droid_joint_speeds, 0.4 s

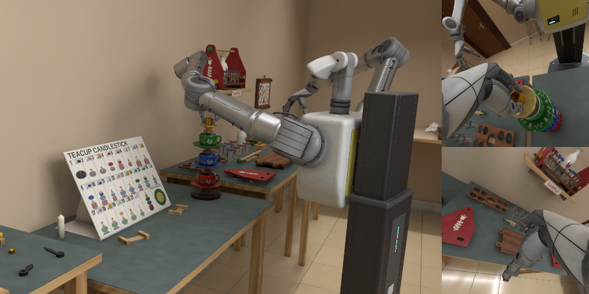R joints 7 145 -31 107 -22 29 156, 503 -487 330, 0 0 -100, 100 0 0, 104, tips 9 -10 133, 25 112 135, 7 113 135, -11 113 131. L joints 103 26 -61 53 131 -102 -74, 646 -34 331, 0 1 -100, 71 71 0, 21, tips 15 -30 134, 27 -67 135, 6 -67 135, -11 -47 60. Torso joints 557. Base. Camera -585 1363 570, 63 -76 -19, -76 -65 5

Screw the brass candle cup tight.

[0.01, 0.01, 0.00, 0.00, 0.00, 0.01, 0.00, 0.00, 0.000, 0.000, 0.000, 0.000, 0.000, 0.000, 0.000, 0.000, 0.000, 0.000, 0.000, 0.000, -0.03, 0.47, -0.23, 0.84, -0.08, 0.97, 1.17, 0.75, -0.001, 0.008, 0.001, 0.000, -0.008, 0.000, 0.000, -0.009, 0.001, 0.000, 0.000, 0.000, -0.003, 0.000, 0.000, 0.000]
